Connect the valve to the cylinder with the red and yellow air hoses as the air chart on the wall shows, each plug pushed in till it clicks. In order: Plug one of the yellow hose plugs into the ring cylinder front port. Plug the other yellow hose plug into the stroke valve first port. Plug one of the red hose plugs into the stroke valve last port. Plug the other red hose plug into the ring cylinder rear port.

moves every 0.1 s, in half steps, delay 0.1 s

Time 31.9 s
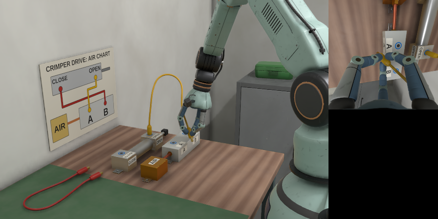C518 R516614548473596498445487582011t500490644i512507645m485508646e553487498

R481490502521472514500
R483492501521472517500
R483492501521472517500
R481496502519472518500
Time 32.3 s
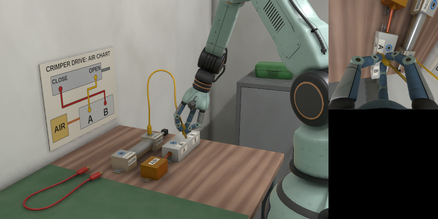C518 R511612548462592506432468565011t500490644i512507645m485508646e555485496

R481500502516470521500t500509495m528489481
R482504503515470519500
R482506503513470520500
R484508502512472519500i476494486
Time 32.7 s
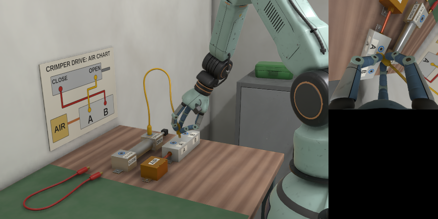C518 R507613549447585506425451545011t500490644i512507645m485508646e556488500

R487510503509476515500
R488510501505480514500t499508496m528489480
R491510502503486510500
R496506501502494506500
